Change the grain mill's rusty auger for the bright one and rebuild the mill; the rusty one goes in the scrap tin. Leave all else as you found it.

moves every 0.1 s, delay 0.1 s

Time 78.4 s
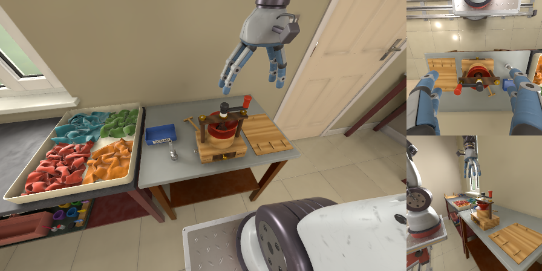C547 R531542337500600500402500479126t518426647i518574647m482574647r482426647e543466245

hold
R500501501500503500500t500504500i500496500m500496500r500504500
R499501502500508500500t500507500i500493500m500493500r500507500
R498502503500514499500t500510500i500490500m500490500r500510500
R498503503500519500500t500510500i500490500m500490500r500510500
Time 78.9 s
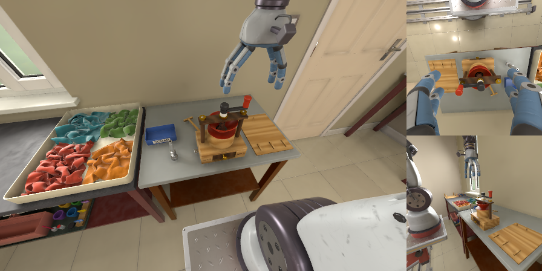C547 R531542337500600500401500487120t518432647i518568647m482568647r482432647e543466245

R498505505500525500500t500509500i500490500m500490500r500510500
R497506506500532500500t500506500i500490500m500490500r500510500
R496507508500538500500t500505500i500489500m500489500r500511500
R496507509500542500500t500505500i500489500m500489500r500511500
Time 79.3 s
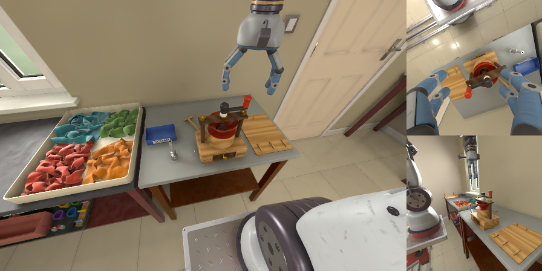C547 R530544340500600500404500526097t518443647i518555647m482555647r482445647e543466248

R496508509500544500500t500507500i500489500m500489500r500511500
R496508509500545500500t500508500i500489500m500489500r500511500
R496508509500545500500t500508500i500489500m500489500r500511500
R496508509501545500500t500508500i500489500m500489500r500511500
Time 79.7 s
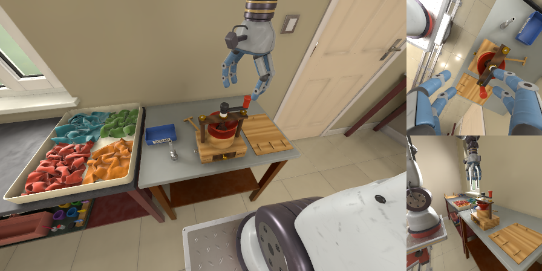C547 R528548344500600499445501583072t518452647i518541647m482541647r482459647e542466254

R496508508501546500500t500508500i500495500m500495500r500505500
R496508509500546500500t500508500i500496500m500496500r500504500
R496508509500545500500t500509500
R496508509500545500500t500505500
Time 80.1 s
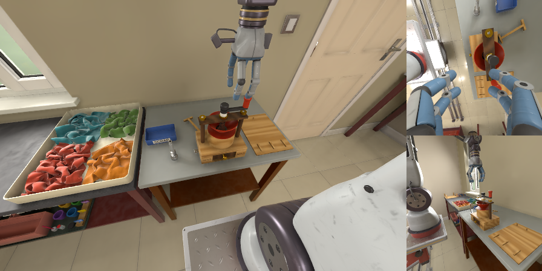C547 R526551348500600500507500600056t518462647i518534647m482534647r482466647e542466258

R496508508501546500500t500501499
R496508509501546500500t500508498i500487497m500487497r500513497
R496508508500545500500t500502500i500499500m500499500r500501500
R496508509500545500500
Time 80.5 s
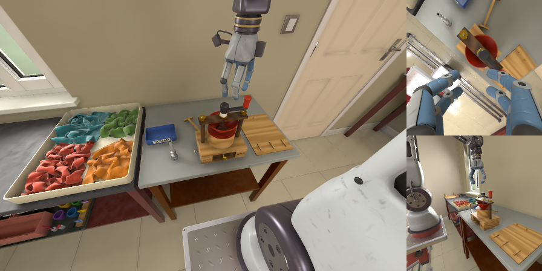C547 R525555351500600500561500580044t518468646i518528646m482528646r482472646e541466261

R496507509501546500500i500506501m500506501r500494501
R496508509501546500500
R496509508500545500500
R496508508500545500500
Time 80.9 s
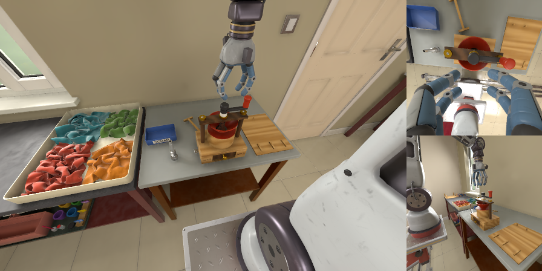C547 R523558355500600500597500526050t518467647i518533647m482533647r482467647e540466266

R496508509500545500500
R497508509500546500500
R497509508500546500500
R496508508500545500500
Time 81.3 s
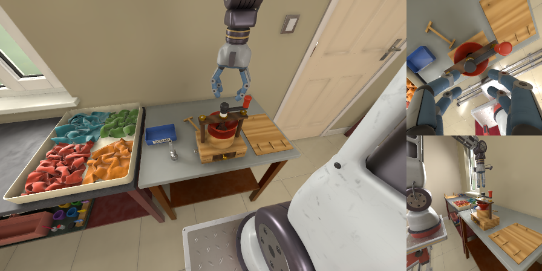C547 R522562359500600500589500454050t518467647i518533647m482533647r482467647e539467272

R496507507501542500500
R497507506501538499500
R498506504500531500500
R498505504500522500500
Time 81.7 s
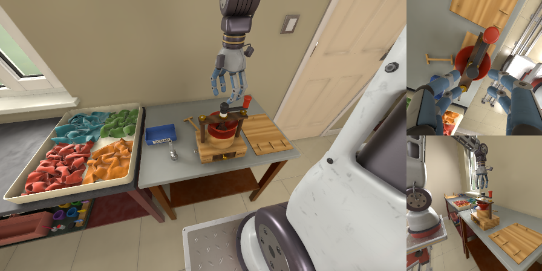C547 R520565361500600500552500415050t518467647i518533647m482533647r482467647e538468276

R500503502500514500500
R500502501500508500500
hold
R499500500500501500500
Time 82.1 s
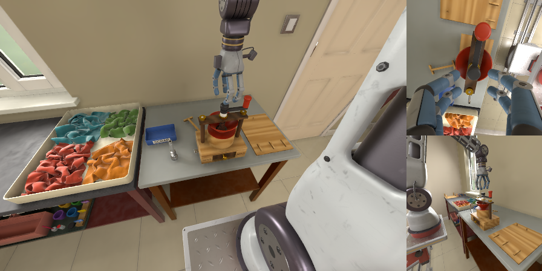C547 R520566362500600500539500408050t518467647i518533647m482533647r482467647e538468277

hold
R500500500
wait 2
Rt500501500i500499500m500499500r500501500
R500503500500501500500t500504500i500496500m500496500r500504500
R500506500t500505500i500495500m500495500r500505500
